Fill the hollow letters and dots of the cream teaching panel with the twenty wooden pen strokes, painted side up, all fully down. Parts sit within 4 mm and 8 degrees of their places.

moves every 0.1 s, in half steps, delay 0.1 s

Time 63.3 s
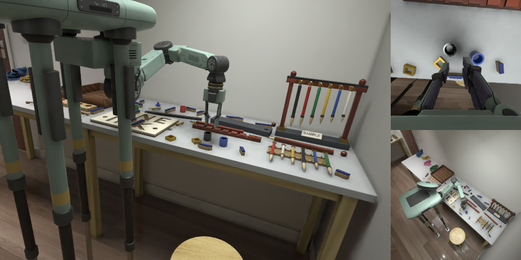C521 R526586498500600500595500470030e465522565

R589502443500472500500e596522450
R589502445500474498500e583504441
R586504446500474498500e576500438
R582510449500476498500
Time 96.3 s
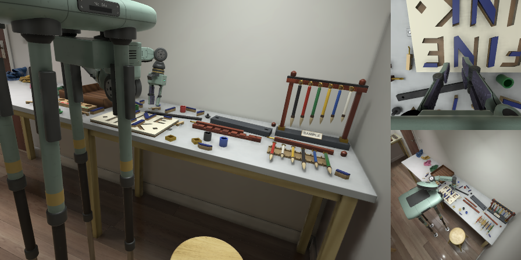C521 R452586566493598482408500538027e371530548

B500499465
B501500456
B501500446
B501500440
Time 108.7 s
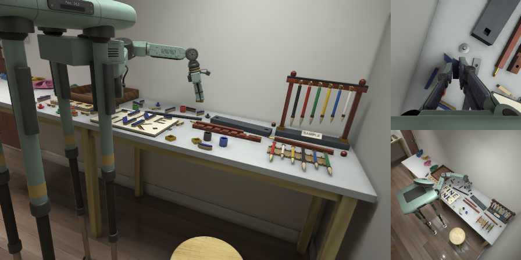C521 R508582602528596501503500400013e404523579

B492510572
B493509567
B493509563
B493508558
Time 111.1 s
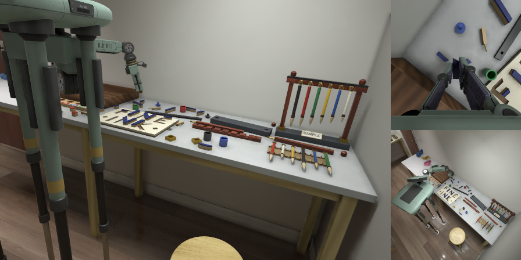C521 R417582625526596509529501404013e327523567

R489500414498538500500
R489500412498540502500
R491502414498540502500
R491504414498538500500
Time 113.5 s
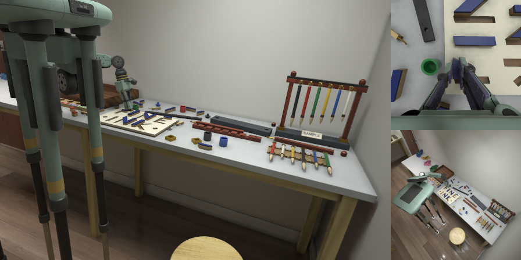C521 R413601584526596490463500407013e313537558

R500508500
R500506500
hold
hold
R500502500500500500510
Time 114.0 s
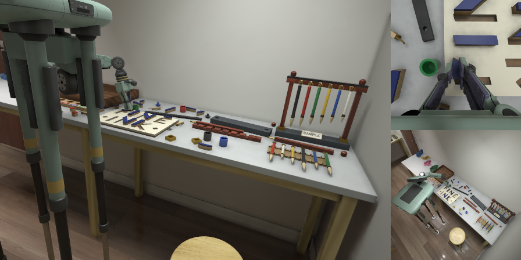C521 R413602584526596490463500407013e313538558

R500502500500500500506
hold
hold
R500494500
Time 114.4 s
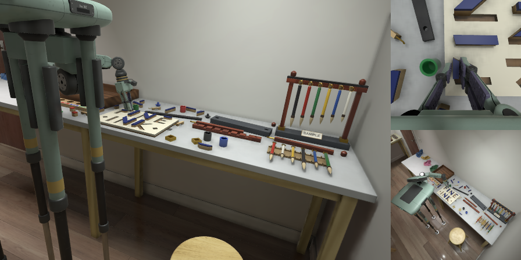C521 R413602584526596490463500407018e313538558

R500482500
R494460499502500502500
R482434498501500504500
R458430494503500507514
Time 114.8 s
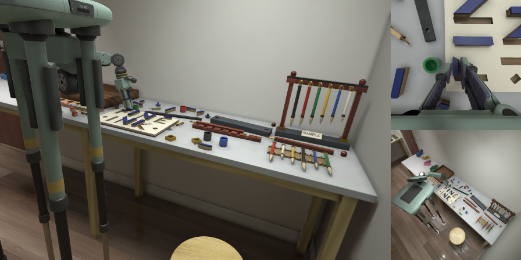C521 R412596584525596490463500407019e313535558

R424448491502500509500
R400472488502500509500
R389488486504500509500
R385498485504500511500
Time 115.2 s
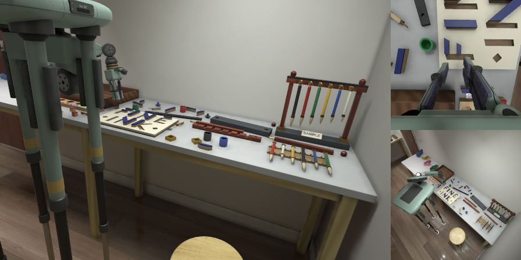C521 R395586582519598493463500407033e306530546

R386502487504500511500e458500406
R386502487502500513500
R387502485503500513500
R389502486504500511500
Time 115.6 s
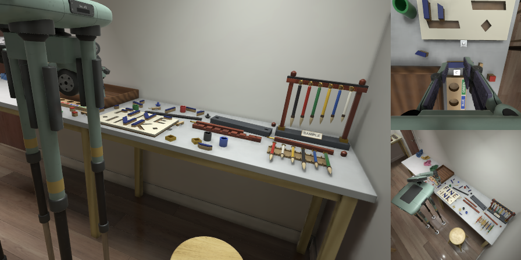C521 R371586579512599496463500407033e296531526

R386502487504500511500
R386502487504500511500
R393506486504500511500
R408518490502500511500
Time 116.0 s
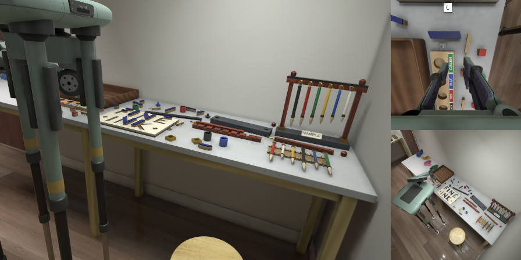C521 R348587575505600499463501407033e291534506

R438534494500500508500
R468540498
R488534500502500502500
R498520500
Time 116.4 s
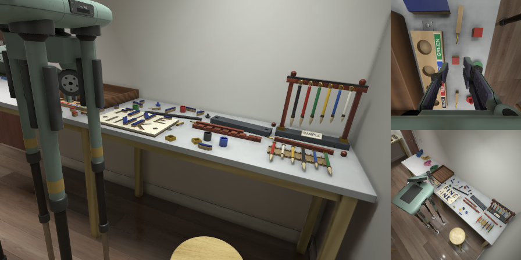C521 R336593574501600500463500407033e290539497

R500512500
R500506500
R500504500
hold
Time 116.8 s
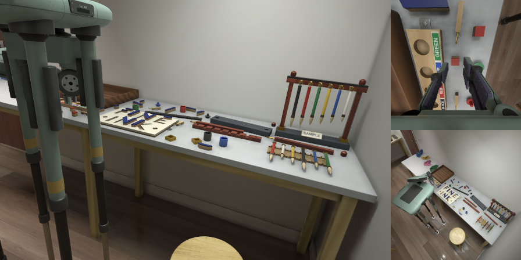C521 R336595574500600500463500407033e290540496

hold
hold
R502510500
R502522500
R500532500
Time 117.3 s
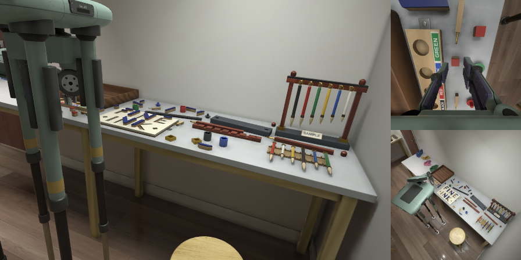C521 R336597574500600500463500407033e290540496

R498534500
R500530500
R500524500
hold
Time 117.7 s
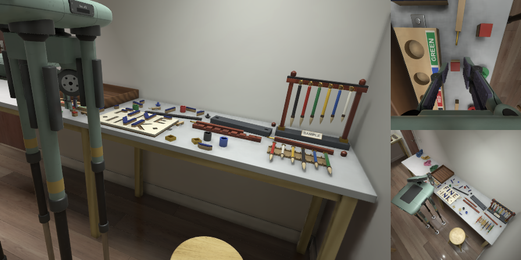C521 R336604574500600500463500407033e290544496

R500504500
hold
R500500500500500500467
hold
hold
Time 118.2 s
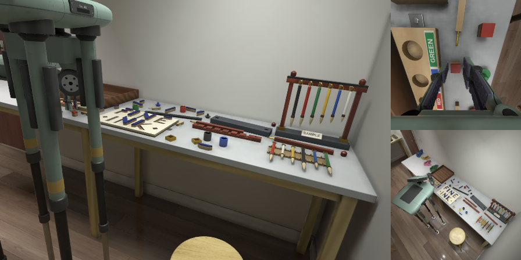C521 R336605574500600500463500407031e290544496

hold
hold
hold
hold
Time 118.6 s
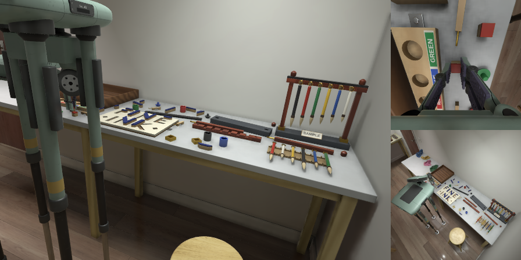C521 R336605574500600500463500407020e290544496

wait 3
R500488500
R500470500
R502444500500506500500
R508426502500514500500
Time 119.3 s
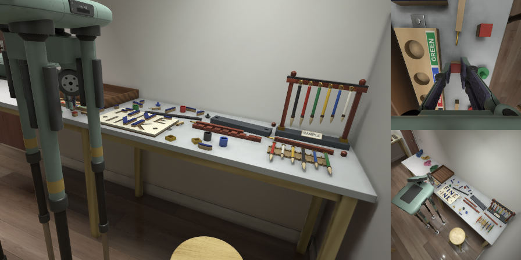C521 R336602574500600500463500407020e290543496

R525422505498526500500
R545432509498534500500
R567452512500538500500
R581472512500538500500
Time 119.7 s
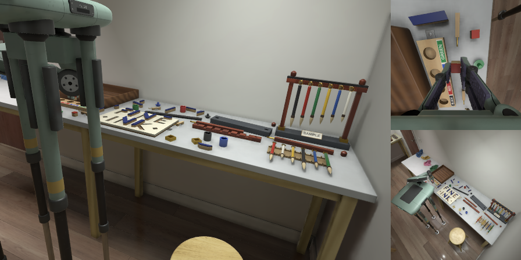C521 R341586575500600500448500415020e291536501

R589488512500540500500
R589496512500540500500
R590500510500538498500
R588500508500538498500
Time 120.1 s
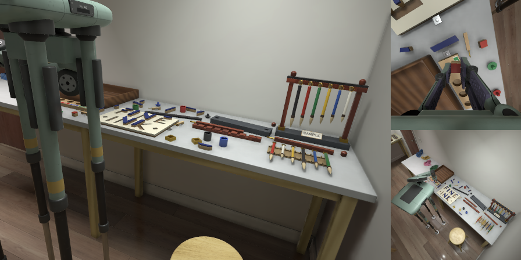C521 R359583578499600500426500433020e293532517

R589502504500538498500
R589500502500538500500e536486583
R590500498500538500500e543484582
R589500494500538498500e544488576
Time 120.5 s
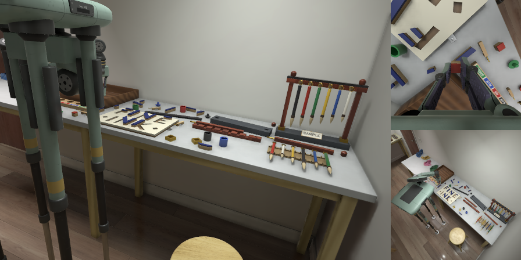C521 R378583579499600500410500456020e300530535

R588500489500538498500
R587500485498538498500
R588500479498538500500
R585500472500538500500
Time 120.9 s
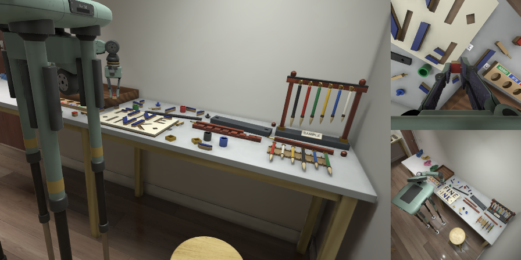C521 R397583577500600500401500483020e310528552

R582500466500538498500
R582500459500540498500
R579500455500540500500
R575500452500538500500
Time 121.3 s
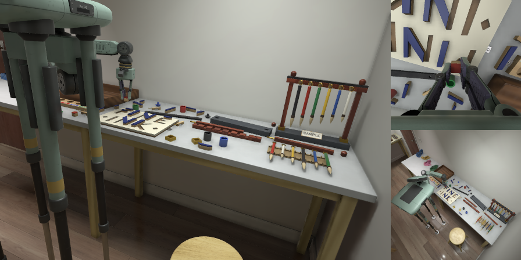C521 R414583570500600500401500511020e324526566

R572500445498538498500
R567500442498538498500
R564500437500538498500
R562500437500538500500
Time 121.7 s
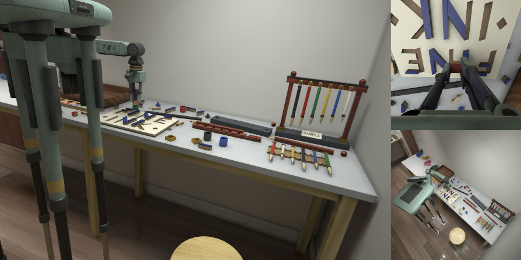C521 R430583559500600500408500539020e341524576

R561500433500540500500
R559500430498538500500
R555500430498538500500e589488516
R553500429498538498500
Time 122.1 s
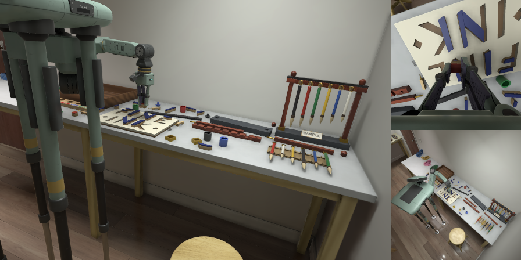C521 R443583545499600500422499563020e361522582

R551502429500538498500
R549508428500538500500e604518509
R546524432498538500500e604544511
R540540443498536500500e591546506
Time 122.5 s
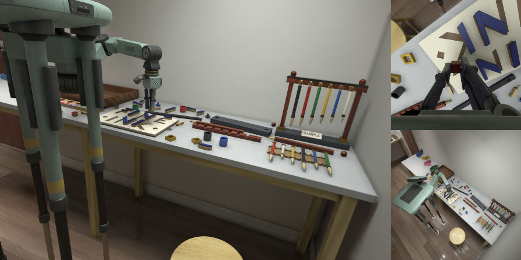C521 R454583530500600501443499582020e382522584

R524552464500526498500e559536502
R509556484500516498500e528530504
R501546496e507524506
R500530500e502514502
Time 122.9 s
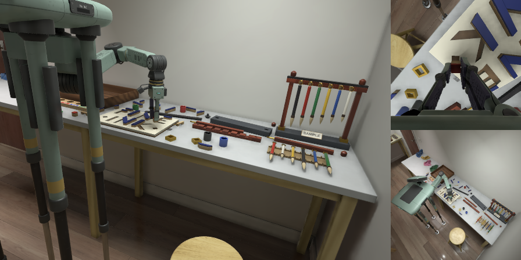C521 R460594522500600500460500592020e396530585

R500516500
R500510500500500500500
hold
R500502500
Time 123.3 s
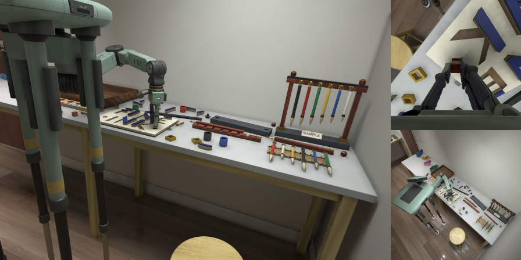C521 R460598521500600500461500592020e396532586

hold
hold
R498506500
R496510499
R498510500
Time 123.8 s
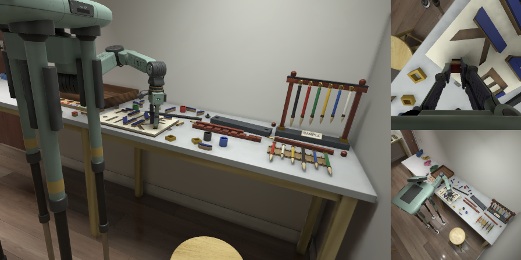C521 R459599521500600500461500592020e396532586

R500508500
R500508500
R500508500
R500508500
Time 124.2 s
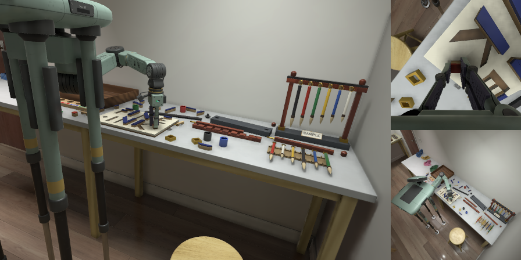C521 R459601521500600500461500592020e396533586

R500510500
R500508500
R500506502
hold
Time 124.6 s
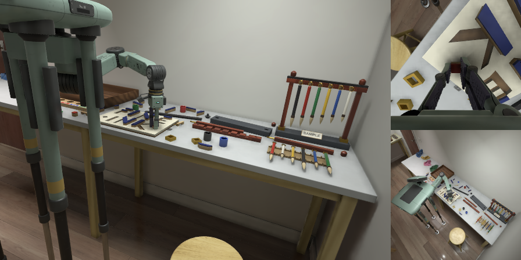C521 R459603521500600500461500592020e396534586

hold
R500502500500502500510
R500502500500502500506
hold
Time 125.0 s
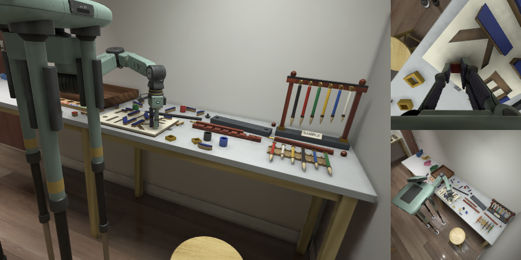C521 R459603521500600499462500592023e396534586

hold
R500494500
R500482500
R502462498500504500500
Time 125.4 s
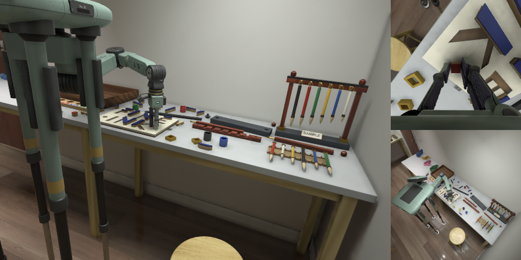C521 R459602521500600500462500592026e396534586

R509438496500510500500
R526434483500518500500
R552442464500526500500
R573462450500530502500
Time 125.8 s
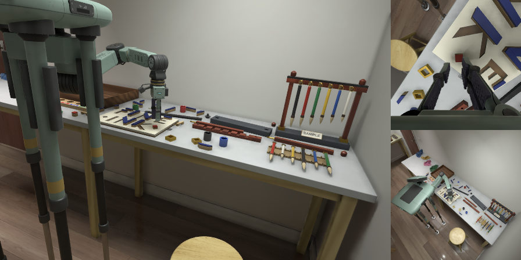C521 R463590519500600500471500596026e398530585

R583482441500532500500
R588496440500532500500
R590500439500532498500
R588500440500530498500
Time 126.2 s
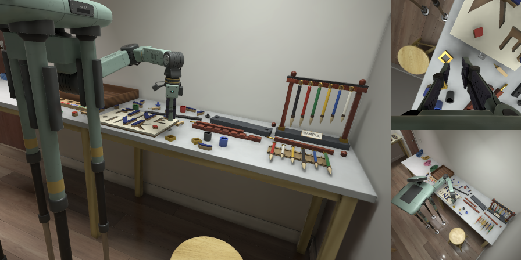C521 R481586507499600500493500600026e419528577

R588500438500530498500
R588502440500532498500
R590502439500532498500
R587504442500530498500
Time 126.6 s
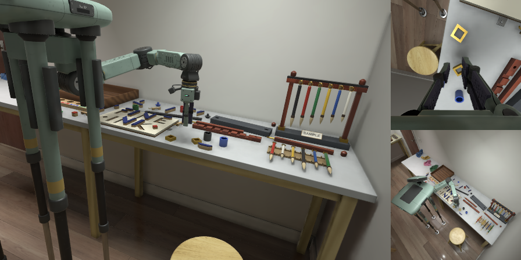C521 R499586494499600500516500599026e438530564

R583508443498530498500
R568520455498526498500
R545536470500518498500
R521542488500508498500
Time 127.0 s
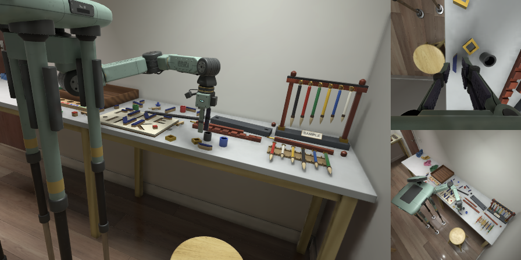C521 R515589484499600500535501594026e452533550

R509534498
R502520500
R500512500
R500506502
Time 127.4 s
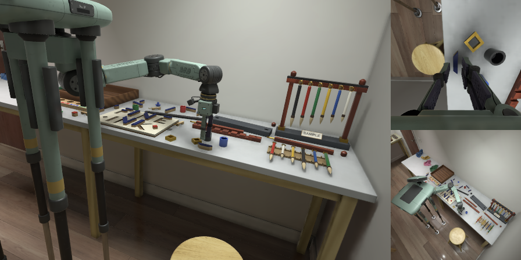C521 R517595483500600500537500593026e454537548

R500504500
R500502500
hold
hold
R500510500500502500500
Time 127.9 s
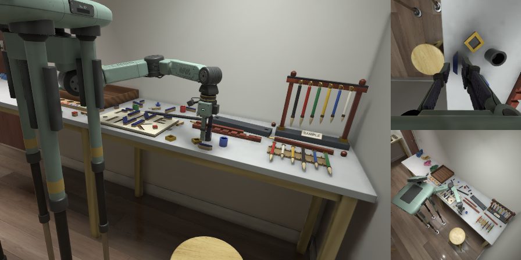C521 R517596483500600500537500593026e454537548

R500522500
R500532500
R500534500
R500530500
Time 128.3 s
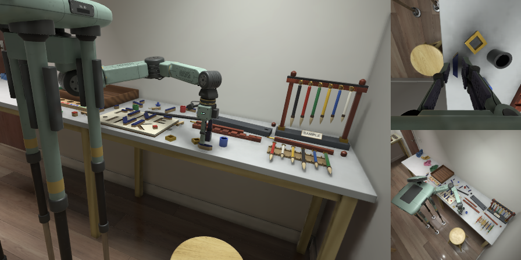C521 R517600483500600500538500593026e454539548

R502522500
R500512500
R500504500
hold
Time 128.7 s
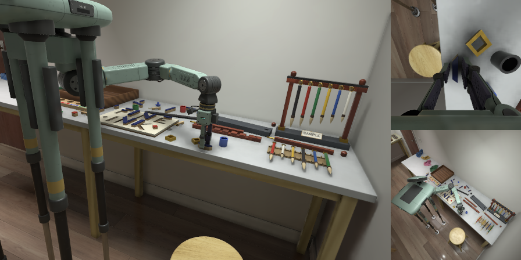C521 R517604483500600500538500593026e455541548

R500500500500500500474
hold
hold
hold
hold
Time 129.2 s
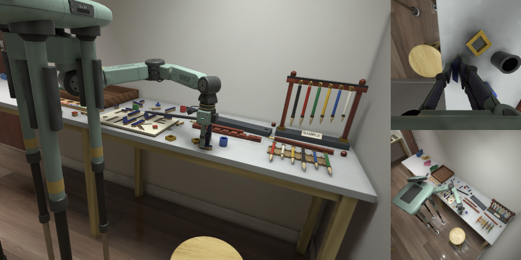C521 R517604483500600500538500593014e455541548

hold
hold
hold
R500486500
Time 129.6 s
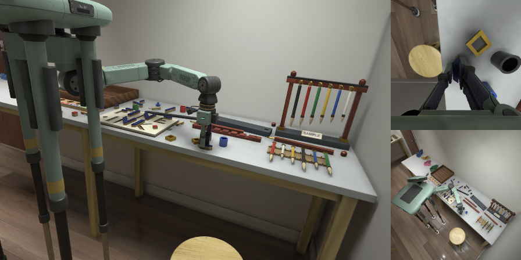C521 R517604483500600500538500593012e455541549

R500470500500498500500
R500452500500492500500
R500442500500484500500
R498446502500474500500
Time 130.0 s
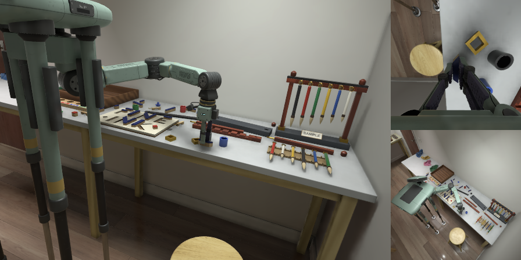C521 R517599483500600500536500593012e454539548

R495460503500466500500
R492468509500460500500
R488470510500460500500
R485474513500462500500
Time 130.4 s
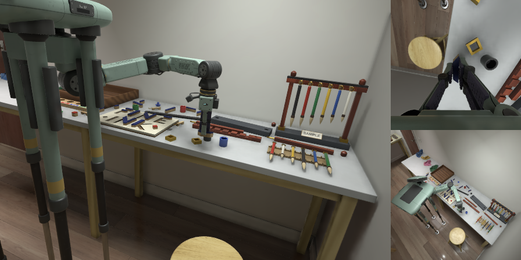C521 R516589483500600500513500599012e453533549

R481478514500462502500
R478482516500460502500
R476486518500462500500
R476490520500462500500
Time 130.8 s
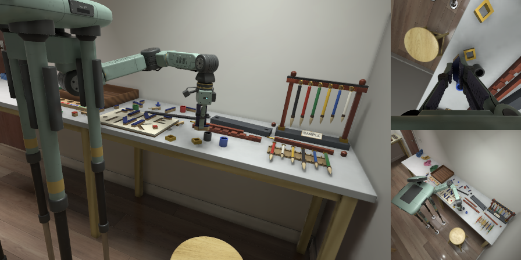C521 R512584486500600500484500599012e449529552

R473492521500462500500
R473496521500462502500
R473498521500462502500
R475498522500460500500
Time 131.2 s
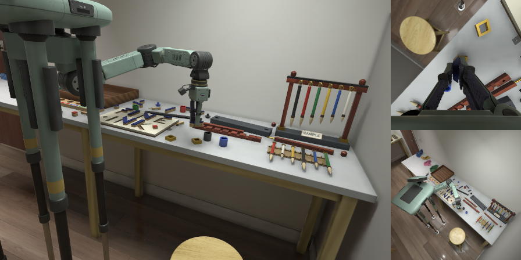C521 R506583491500600500458500591012e444526557

R476498520500462500500
R473500521500462500500
R471500523500462502500
R471500521500462502500e477504524
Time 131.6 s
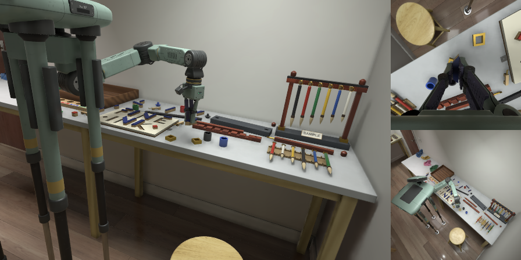C521 R501583495500600500434500575012e439523561

R473500521500460500500e481514525
R475502522500460500500
R473500521500460500500
R471500521502462502500
